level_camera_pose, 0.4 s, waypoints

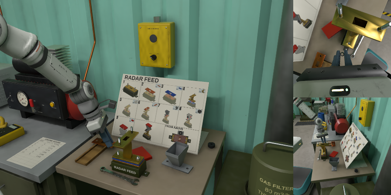R -170 516 830, 34 94 1, -2 2 -100, 12. Camera 612, -2 38 93, 100 5 0
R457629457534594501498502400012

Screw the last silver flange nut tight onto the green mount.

R462629450535594500497501400000
